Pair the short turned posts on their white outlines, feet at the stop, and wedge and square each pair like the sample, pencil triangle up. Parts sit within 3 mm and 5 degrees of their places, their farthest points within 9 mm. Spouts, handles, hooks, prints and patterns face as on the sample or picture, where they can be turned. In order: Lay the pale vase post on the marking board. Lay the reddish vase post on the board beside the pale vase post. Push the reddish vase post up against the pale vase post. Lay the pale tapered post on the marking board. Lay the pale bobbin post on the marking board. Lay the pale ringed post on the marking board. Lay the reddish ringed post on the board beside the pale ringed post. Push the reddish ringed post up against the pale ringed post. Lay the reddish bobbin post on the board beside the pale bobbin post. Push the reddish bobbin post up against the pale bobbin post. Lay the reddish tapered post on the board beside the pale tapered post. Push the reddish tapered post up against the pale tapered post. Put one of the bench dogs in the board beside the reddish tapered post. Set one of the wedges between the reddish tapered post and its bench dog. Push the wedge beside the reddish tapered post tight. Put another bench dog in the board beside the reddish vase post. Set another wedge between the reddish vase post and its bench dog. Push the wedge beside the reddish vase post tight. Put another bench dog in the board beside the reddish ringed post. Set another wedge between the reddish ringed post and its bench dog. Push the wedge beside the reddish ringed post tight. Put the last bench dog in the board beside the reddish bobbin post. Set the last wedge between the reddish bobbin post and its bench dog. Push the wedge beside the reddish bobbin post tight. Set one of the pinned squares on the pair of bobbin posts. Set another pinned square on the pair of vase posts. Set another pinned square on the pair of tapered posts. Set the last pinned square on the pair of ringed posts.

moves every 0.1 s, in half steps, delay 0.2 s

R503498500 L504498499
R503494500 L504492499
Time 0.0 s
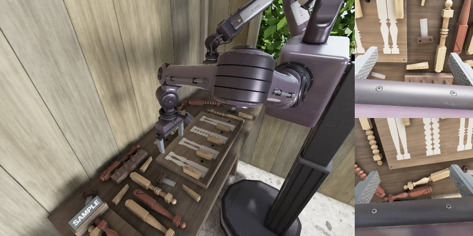C536 R538604468500600500438500422110e612499473 L485625377500600500438500422110e526531319

R504480499e494484499 L503478500e498480504
R504462499e496466501 L503462500e496462505
R506452501e497458500 L504452499e498454504
R506450501e499460498 L504450499e500456503
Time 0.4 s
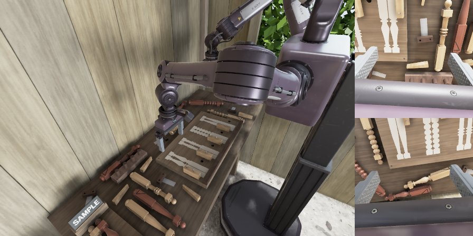C536 R538601468500600500438500422110e612497473 L485621378500600500438500422110e526530319

R503454500e496462498 L504454499e498458504
R503464500e490464500 L502462499e496460505
R503480500e487472502 L502478499e493468505
hold
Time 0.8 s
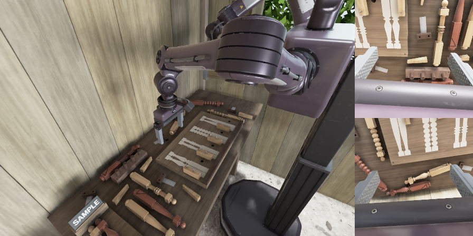C536 R538590468500600500438500422110e613485473 L485610377500600500438500422110e526518319

hold
hold
hold
hold
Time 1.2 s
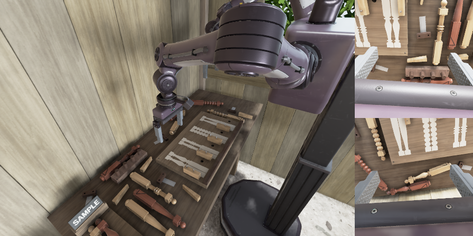C536 R538589468500600500438500422110e612484473 L485610377500600500438500422110e526516319

B501503501
B505510502
B512520504
B517530506
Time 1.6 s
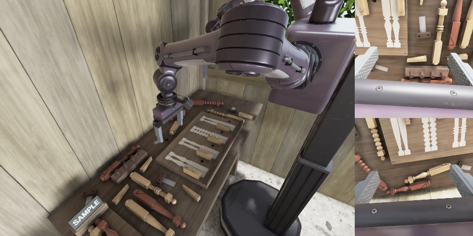C536 R537589468500600500438500421110e610484472 L484609376500600500438500421110e524516318

B521539509
B525546510
B527549510
B527549510
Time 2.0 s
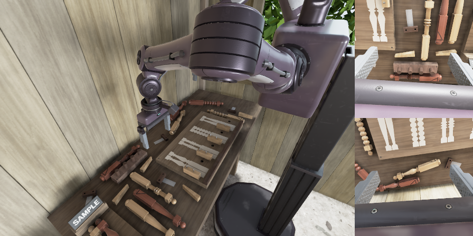C536 R517589458500600500440500420110e591484464 L467610366500600500440500420110e509516309

B525547511
B523543510
B520536508
B516528506
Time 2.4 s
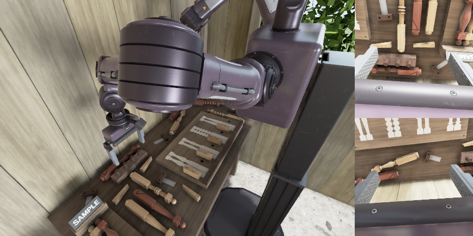C536 R493589444500600500443500418110e567484454 L445610350500600500443500418110e490516295

B510519504
B504509502
hold
hold
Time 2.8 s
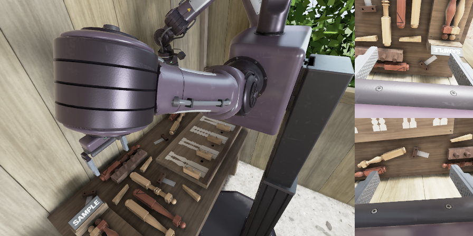C536 R482589439501600500444501417110e558484450 L436610344501600500444500417110e482516290

hold
hold
hold
hold
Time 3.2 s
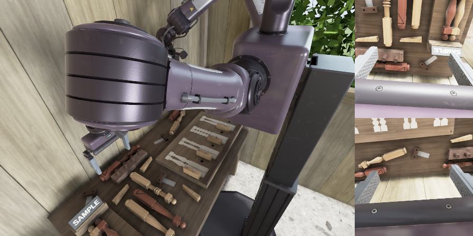C536 R484589439500600500444500417110e557484449 L438609345500600500444500417110e482516290

hold
hold
hold
hold
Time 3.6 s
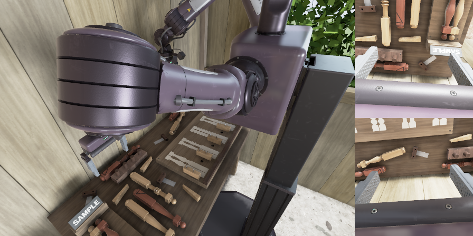C536 R483589439500600500444500417110e557484449 L437610344500600500444500417110e482516289

L502500499
L502502496500502500500
R502500499 L504504492502504499500
L508506490503508500500
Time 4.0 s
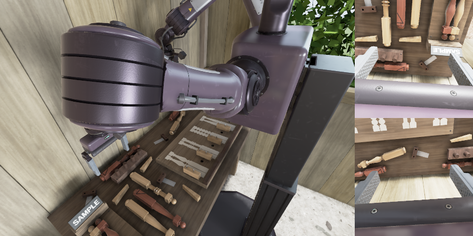C536 R483589439500600500444500417110e557484449 L437610344500600500443500418110e482516289

L511510488503510500500
L512514486504514499500
L515518487504518499500
L519522489506520498500e506526484
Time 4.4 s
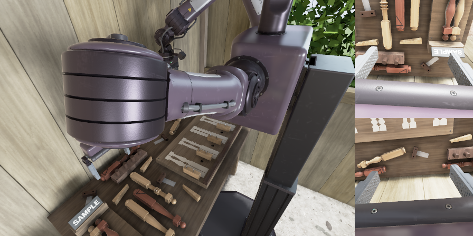C536 R483589439500600500444500417110e557484449 L438612342501600502438502421110e483518287

L521526492506524498500e507534478
L525532497509528499500e507540478
L530536504510534498500e505544479
L534538513510538498500e502548482
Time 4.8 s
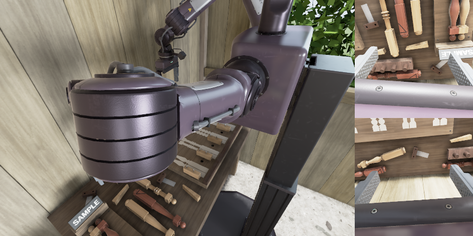C536 R483589439500600500444500417110e557484449 L442618340503600507426507433110e486524282

L539540521512542499500e500556486
L542542532513546501500e496558491
L544542542513552501500e488560496
L549540551516556501500e483564504
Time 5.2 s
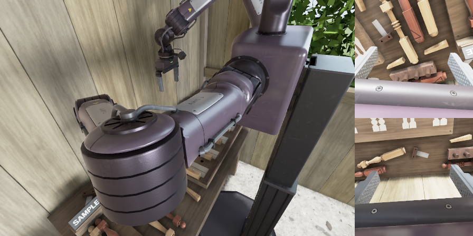C536 R483589439500600500444500417110e557484449 L450629344508598515407513464110e487537278

L550536560517560503500e481558508
L551532565516564506500
Re495502496 L553528565515568507500e472552522
L553522565514570510500e466542529
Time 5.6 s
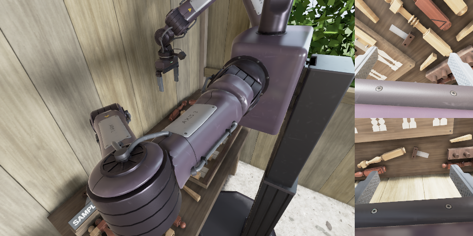C536 R483589439500600500444500417110e557484449 L460637357515596522401513512110e483549279

L555518571516580513500e460538538
L554516562514578512500e460532543
L549512551510574515500e461520545
L546508544510574517500e464510543
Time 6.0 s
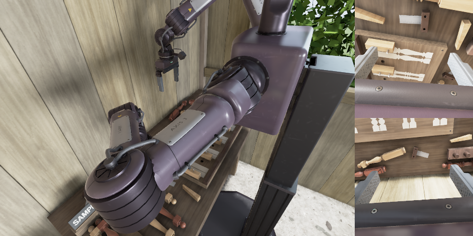C536 R483589439500600500444500417110e557484449 L471642371520595522423501563110e475557287

L539506534507572517500e463502545
L533506526504570517500e463494545
L525506519503568518500e466490546
L520504511501564519500e471484545
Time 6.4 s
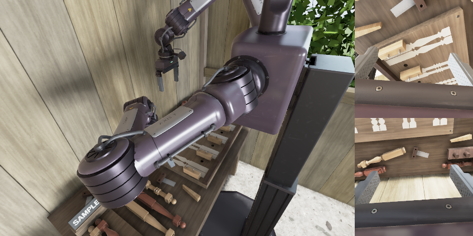C536 R483589439500600500444500417110e557484449 L479644379518597517469490595110e467558297

L514504502500560517500e476480539
L508502497497556517500e478476538
L503502493496550515500e480472538
L499500491495544513500
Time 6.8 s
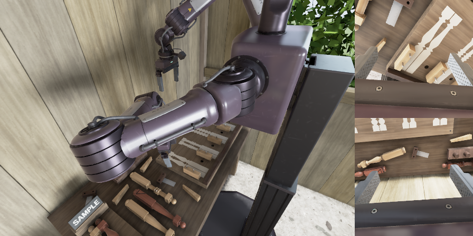C536 R483589439500600500444500417110e557484449 L482645380511599509517489598110e461553306

L496500491494538512500e485478528
L496500491495532511500e488474525
L494498492496526508500e491480521
L497498492495518506500e494488516
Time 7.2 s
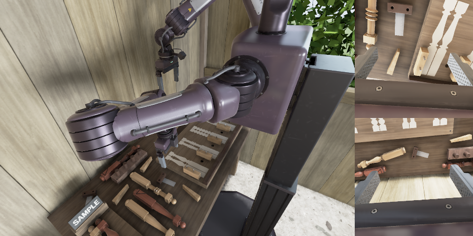C536 R483589439500600500444500417110e557484449 L481646378504600503547496588110e459548312

L498498494496512505500e497494510
L500498497500508503500
L502498499
hold
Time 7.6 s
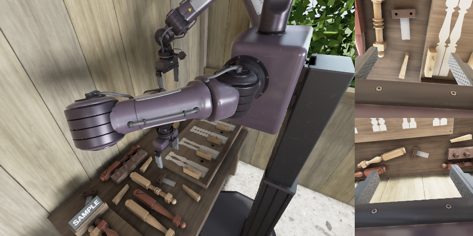C536 R483589439500600500444500417110e557484449 L480646377500600500556500583110e458546313

hold
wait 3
L506498501
hold
hold
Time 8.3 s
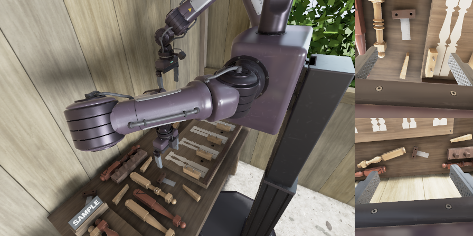C536 R483589439500600500444500417110e557484449 L480645377500600500556499583110e458546313

R504500502
R503512508500508500500
R503526515500516500500
R502550528500528500500
R504572541500540500460
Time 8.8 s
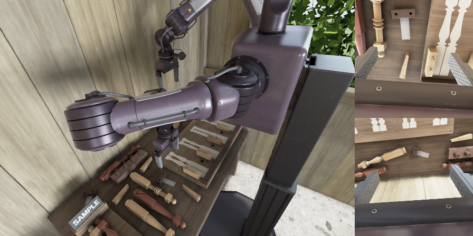C536 R483591440500600500440500420110e555485450 L480645377500600500556499583110e458546313

R505588548500550500460
R504594551500554503460e458564569
R504596551501554502500e462582588
R504596551501554502500e469596588
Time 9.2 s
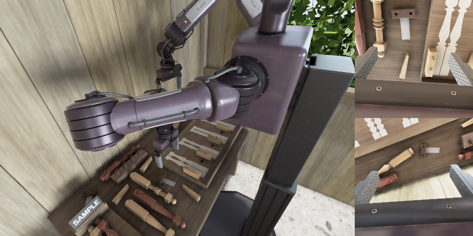C536 R483608449501600500418501443110e547495461 L480645377500600500556499583110e458546313

R505596553500556500460e476604581
R504596551500556500465e483612573
R505596548501552502500e491614563
R505598548501550502500e497618551
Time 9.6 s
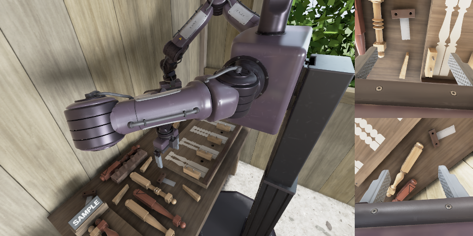C536 R484630460501600500401501483070e542518480 L480645377500600500556499583110e458546313

R504600544501546502500e499618537
R505602538501540502500
R504598529501532502500
R501590519500522503500e492584499
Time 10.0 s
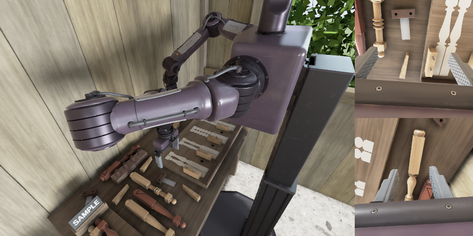C536 R484653470500600500402500520047e542541488 L480645377500600500556499583110e458546313

R501566509498512501500e498570497
R503540505
R501516502501500502500
hold
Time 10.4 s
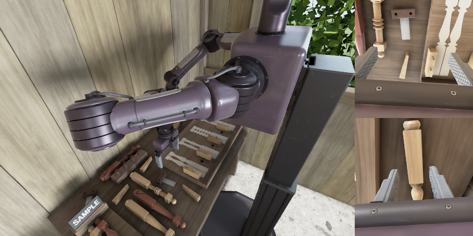C536 R484670474500600499406501534047e541555488 L480645377500600500556499583110e458546313

R502498499
hold
hold
hold
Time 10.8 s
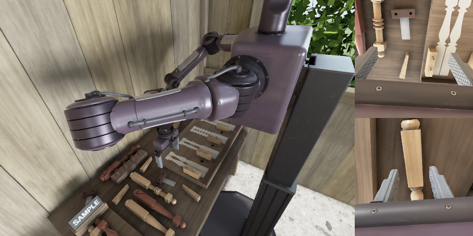C536 R484672475500600500406500534047e541555488 L480645377500600500556499583110e458546313

hold
R504496499
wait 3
R502512499
R500526497
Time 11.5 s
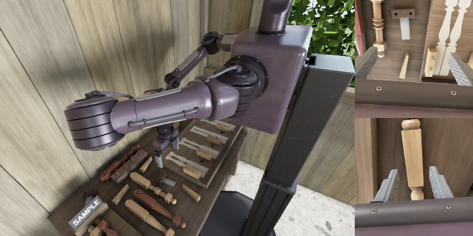C536 R484672475500600500406500534047e541555488 L480645377500600500556499583110e458546313

R500536497
R502540499
R504536499
R503528500
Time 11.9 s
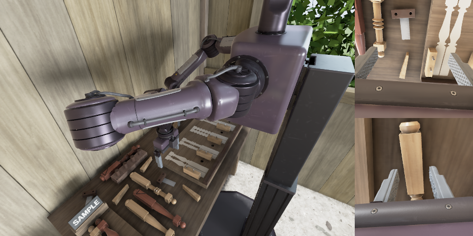C536 R484679474500600500406500534047e540560485 L480645377500600500556499583110e458546313

R503514500
hold
hold
R502498499500500500460
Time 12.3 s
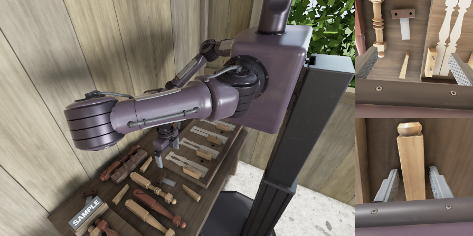C536 R484683474500600500406500534047e539563484 L480645377500600500556499583110e458546313

R502498499500500500460
R503498500500500500460
hold
R503498500500500500460
R503498500500500500470
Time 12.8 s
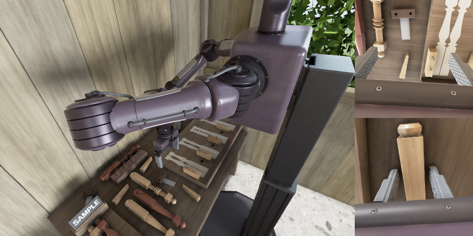C536 R484683474500600500406500534037e539563484 L480645377500600500556499583110e458546313

hold
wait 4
R502482499498502501500 L504496509502484499500
R502460496498506501500 L507494520507464495500
R504430488495518503500 L509490530510444490500
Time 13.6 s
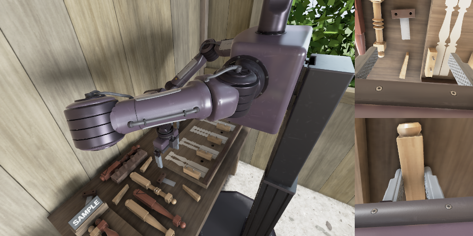C536 R484683474500600500406500534029e539562484 L480645377501600501555499583110e458546313

R505408477487530506500 L510486539511428485460
R505406465480548509500 L513486542512420482460e500502497
R505418455474562508500 L512486545511418480460e500502497
R507432451470566506500 L511486546508418477500e499508496
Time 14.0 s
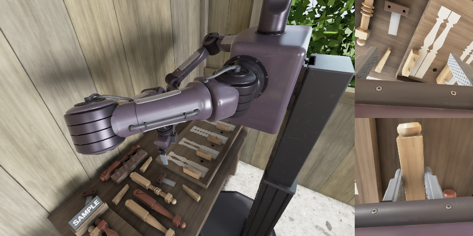C536 R484666470495600493414499551029e548553493 L481643384507599510511490599110e459548311

R506446449466564504500 L509486545506420474500e500512497
R503456449464564501500 L509486545504422470460
R501460450463564497500 L509486545504422468469
R504466451462562495500 L510486542503422466500
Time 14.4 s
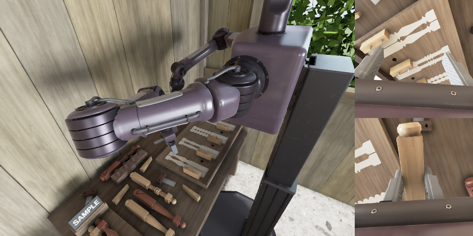C536 R485653459483595475449513585029e561555501 L483640395515596522449488585077e459550310

R506468449460560492500 L510484542499422464500e500510500
R506472449458558488500 L511484544497424461500e497508507
R504474451455556488500 L511486544497426458500e499512506
R504474451454554486500 L508486543496428456500e500514503
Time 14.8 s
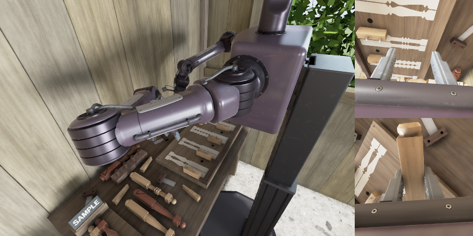C536 R485645448472587459493541591029e571561503 L485637404524591535409508541054e459552310

R504474453456550482500e531524503 L510484542492430454500
R506480464465538485500 L510482542491432453500
R504484475476524490500 L510484542491432450500
R504492488487512495500 L510484542489434446500
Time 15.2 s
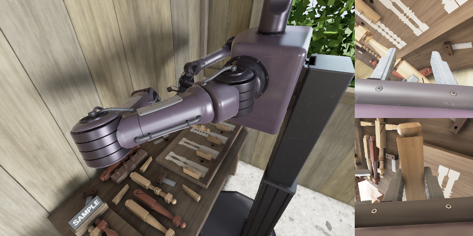C536 R485640438462574445532567567029e579567504 L487634414532583546410541488054e459556311

L509484540488440448500
L507488531490454458500
L506492523494468470500
L505494511497484485500
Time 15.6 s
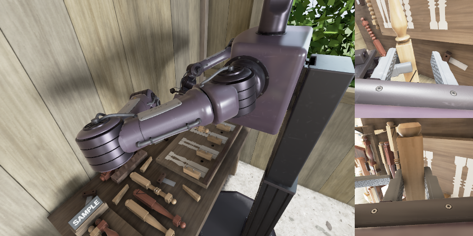C536 R486639436460570442540571558029e581568504 L488631423538574556447567448054e459560312

hold
hold
L502500499500500500500
L503502500
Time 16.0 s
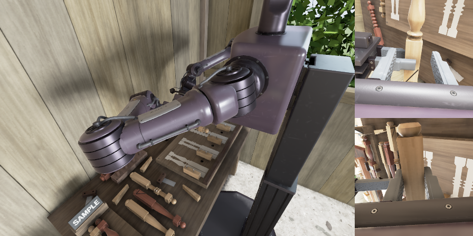C536 R486639436460571442540571558029e581568504 L489630426539571558460570441054e459561312

L509510506
L515518514e493506522
L518524522e492510530
L520528525503500500500e495520531
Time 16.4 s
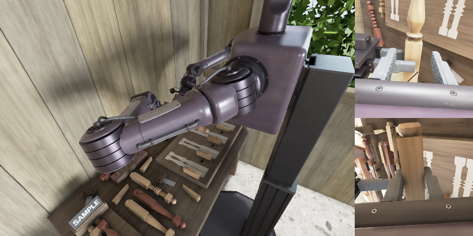C536 R486639436460571442540571558029e581568504 L490633427540571558460570441054e459562315

L519526521e495516528
L514520517e496512525
L509510509e498510518
hold
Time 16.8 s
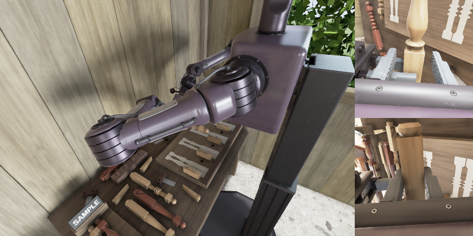C536 R486639436460571442540571558029e581567504 L494638433540571559460571442054e458565320

hold
L500498497500500500460
L502500499500500500460
L502500499500500500460
hold
L502498499500500500460
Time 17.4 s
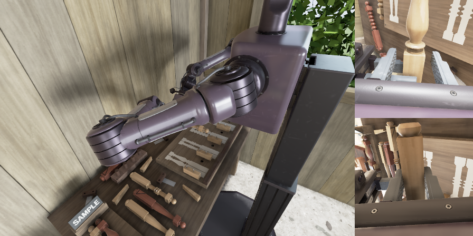C536 R486639436460571442540571558029e581567504 L494639433540571559460571442053e458566321

L502498499500500500469
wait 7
L500498497
hold
hold
R502500499500500500521
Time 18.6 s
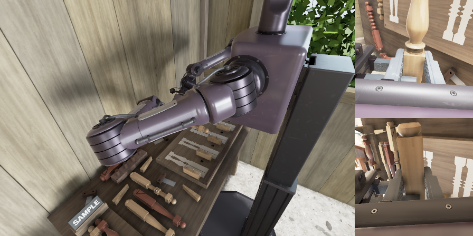C536 R486639436460570442540571558029e581567504 L494639433540571559460571442029e458566321

hold
hold
hold
hold
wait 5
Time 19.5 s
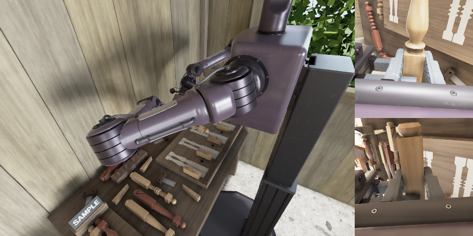C536 R486639436460571442540571558045e580568504 L494639433540571559460571442029e458566321

R503496500
R505490504
R510484510
R515476518
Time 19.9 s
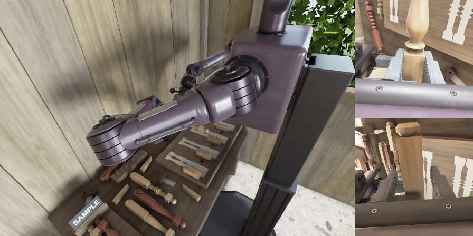C536 R486638436460571442540571558050e581567504 L494639433540571559460571442029e458566321

R520468525
R518472522
R512482514
R506490505
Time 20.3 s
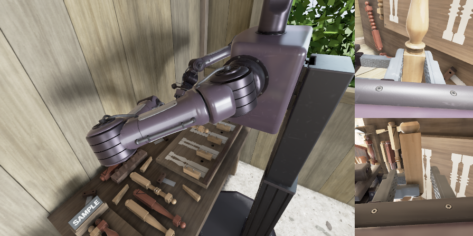C536 R489633440460570442540571558050e585565505 L494639433540571559460571442029e458566321

hold
R500498497
hold
hold
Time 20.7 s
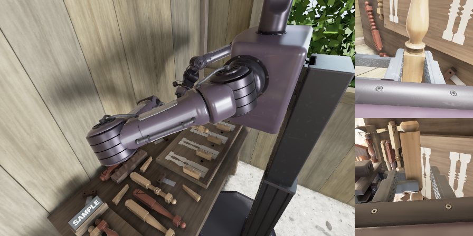C536 R490631442460570442540571558050e587563506 L494639433540571559460571442029e458566321

hold
R501504512501504494500 L503502490504512512500
R501508529501512487500 L505506479507528527500
R500516552503522476500 L506512471509544540500
R497524576506532467497 L509514464511558551500
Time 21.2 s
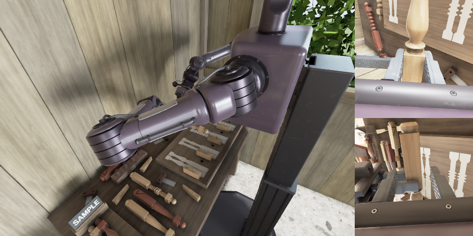C536 R490632444461572443543569558050e587563506 L494639431539572557452569446029e458565320

R496530591508540463500 L511516460512564555500
R497532600510546461500 L512516458511568554500e493476515
R498532604510550461500 L510516459509570550500e492474516
R498532604512552465500 L511516460507572549500e492478520
